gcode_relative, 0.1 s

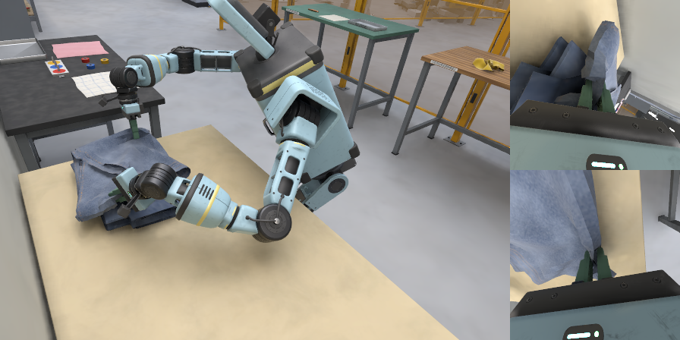R 596 -26 91, -7 24 -97, 30 -92 -25, 9. L 622 322 94, 66 -48 -58, 47 -34 82, 10. Base. Camera 411 1120 750, -19 -79 -59, -98 19 6

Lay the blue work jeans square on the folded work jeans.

T1 G91 G1 X-0.4 Y-0.2 Z-0.4 A0.1 B-0.1 C0.1 S5.9
T2 G91 G1 X-0.3 Y-0.1 Z0.0 A0.0 B0.0 C0.0 S0.0
